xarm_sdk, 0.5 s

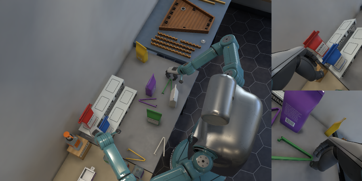R 427 -331 25, 1 4 -100, 98 -18 0, 24, tips 15 27 124, 21 66 125, 4 66 126. L 600 306 260, 0 -2 -100, -97 25 0, 28, tips 15 -26 124, 21 -68 126, 4 -68 126. Base. Camera 155 553 1641, 25 -38 -89, -89 -45 -6
right.set_servo_cartesian([427.0, -330.6, 24.9, -179.9, -2.3, 79.7])
right.set_gripper_position(215)
right.move_thumb(14.9, 27.1, 124.1)
right.move_index(20.9, 66.3, 125.4)
right.move_middle(4.3, 66.3, 125.5)
left.set_servo_cartesian([599.9, 305.9, 259.9, -179.9, -0.9, -104.4])
left.set_gripper_position(245)
left.move_thumb(14.7, -25.6, 124.3)
left.move_index(21.2, -68.2, 125.7)
left.move_middle(4.1, -68.2, 125.6)
base.move(0.0, 0.0, 0.0)

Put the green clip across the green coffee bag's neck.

right.set_servo_cartesian([426.8, -330.7, 14.6, -179.9, -1.6, 79.7])
right.move_thumb(14.8, 27.0, 124.1)
right.move_index(20.8, 66.4, 125.4)
left.set_servo_cartesian([600.1, 305.8, 260.1, -179.9, -0.9, -104.4])
left.move_thumb(14.7, -25.7, 124.3)
left.move_index(21.1, -69.0, 125.7)
left.move_middle(4.2, -67.6, 125.5)
base.move(0.1, -0.3, 0.0)
